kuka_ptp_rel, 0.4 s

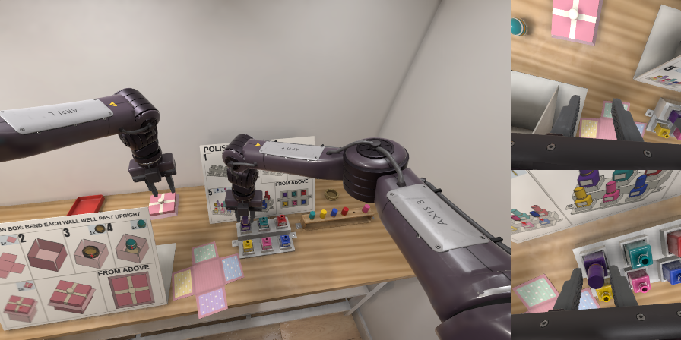R joints 86 9 -104 64 -75 2 157, 551 -37 98, 0 0 -100, -19 -98 0, 34. L joints 110 22 -127 67 -69 28 144, 610 207 214, 0 0 -100, 17 -99 0, 40. Torso joints 782. Base. Camera 141 -11 698, 73 -11 -68, -14 -99 0

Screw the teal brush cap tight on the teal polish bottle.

R: PTP_REL {A1 9.30, A2 4.33, A3 -8.24, A4 8.48, A5 3.77, A6 8.42, A7 -15.43}
L: PTP_REL {A1 0.17, A2 -0.05, A3 0.02, A4 -0.01, A5 -0.16, A6 0.11, A7 -0.03}
SET_torso({t1 -1.6})
